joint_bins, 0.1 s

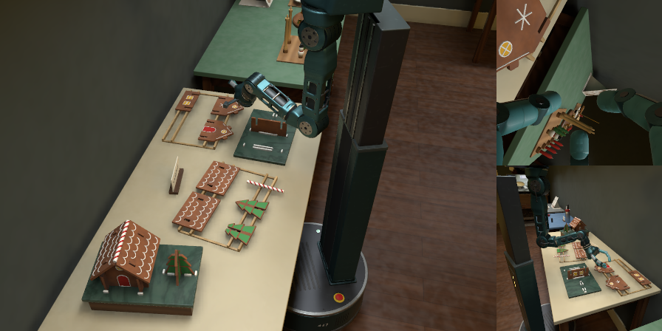R joints 47 -8 117 -13 -79 41, 285 -374 158, 11 -94 -32, -15 -33 93, 40, tips 0 -28 152, 24 14 153, -25 14 152. Torso joints 813. Base. Camera 478 1321 1284, -10 -73 -68, -99 14 0

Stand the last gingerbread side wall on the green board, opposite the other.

131 132 121 122 135 97 68 128 128 128 128 128 128 128 128 128 128 128 128 128
